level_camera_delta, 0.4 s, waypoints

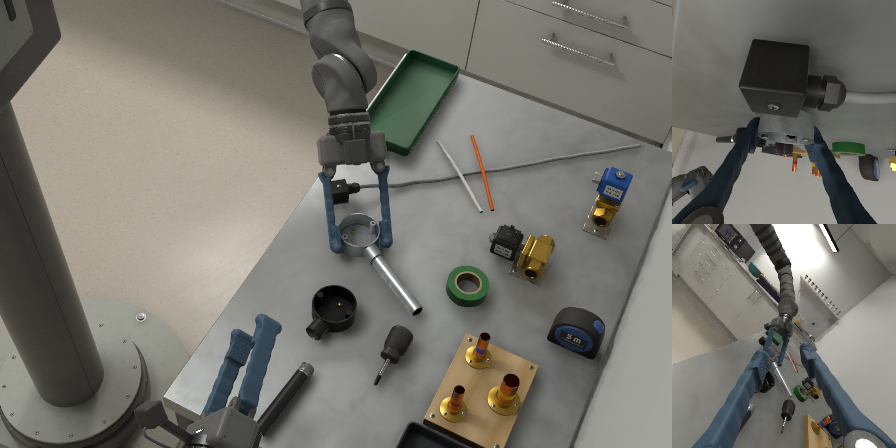R -65 960 559, 24 0 97, 54 -83 -13, 45. L 78 1095 811, 13 65 -75, 99 0 17, 60. Camera 1118, 3 79 61, 100 -4 0

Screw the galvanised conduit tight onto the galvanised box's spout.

R500500500500500500500 L500501500500500500522
